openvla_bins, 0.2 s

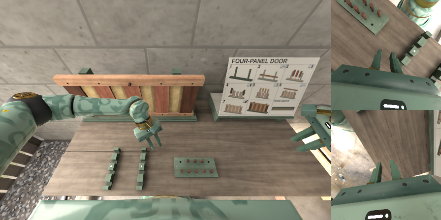R 437 109 368, 0 62 78, 19 -77 61, 24. L -43 166 530, 33 85 42, -87 45 -22, 23. Base. Head 0 51. Camera 604, 0 -62 -78

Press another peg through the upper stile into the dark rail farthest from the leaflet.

128 128 128 128 128 128 56 162 136 116 103 130 115 54 128 128 128 128 128
